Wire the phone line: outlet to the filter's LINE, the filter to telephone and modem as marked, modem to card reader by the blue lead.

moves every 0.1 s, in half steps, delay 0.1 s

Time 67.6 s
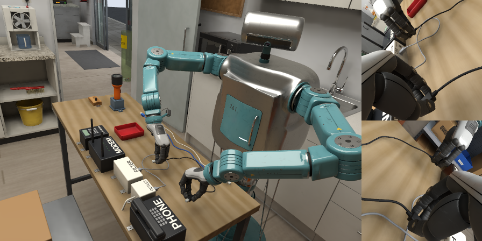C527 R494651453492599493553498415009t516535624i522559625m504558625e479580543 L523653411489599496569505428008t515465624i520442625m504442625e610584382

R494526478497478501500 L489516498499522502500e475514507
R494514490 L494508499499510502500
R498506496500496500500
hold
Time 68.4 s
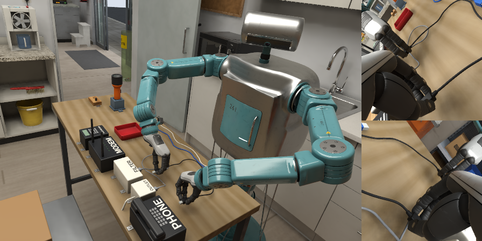C527 R494656447494599491567497426009t516535624i522559625m504558625e481589536 L520656411487599498556506417008t515465624i520442625m504442625e604588384

R462502473e510510476 L462506471502504497500
R455504469497502498500e513512466 L453506466502504497500
R464502474 L463502472501504498500
R480502483 L478502482
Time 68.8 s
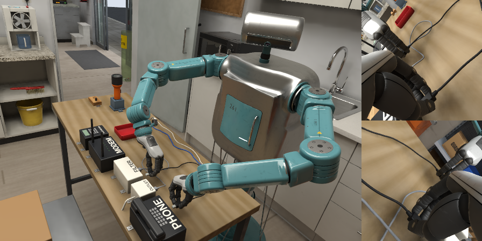C527 R487656442494599489566496425009t516535624i522559625m504558625e483591531 L513657406489599500553506416008t515465624i520442625m504442625e596590387

R487500490 L485498489
R489500491 L490500494
R491500492 L491500492
R493500496 L492500493
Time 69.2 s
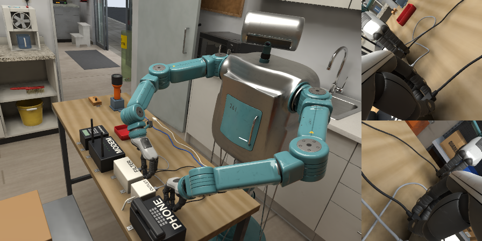C527 R484657439495599489566495425009t516535624i522559625m504558625e485592527 L509657403490599500552506415008t515465624i520442625m504442625e592592389

R495498497
hold
Rt501519493i498488495
R497500498
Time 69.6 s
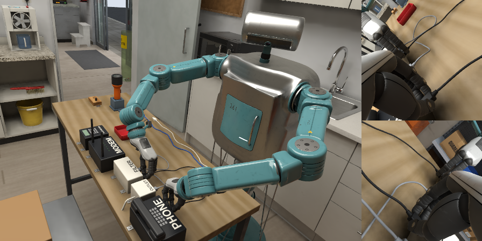C527 R483657439495599489566495425009t516535624i522559625m504558625e485592527 L509657403490599500552506415008t516465623i520441625m504442625e591592390

Lt500477491i500513495m500510495
Rt503529486i500481491m501488494 Lt502467484i499520491m501513493
Rt504536481i500476489m501486493 Lt503465481i499522489m501514492
R492500498t504537480i499476488 L494500494t503463481i500524489m501516492
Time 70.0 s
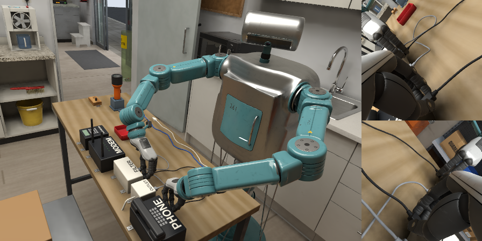C527 R483657439495599489566495425008t516536624i521559625m504558625e485592527 L509657403490599500552506415008t516464623i520441625m504442625e591592389

R487498495t504537480i498475488m500485493 L488500488i502525488
R479498492 L486500485
R477498491m499485492 L487500483
R482500494 L489500487
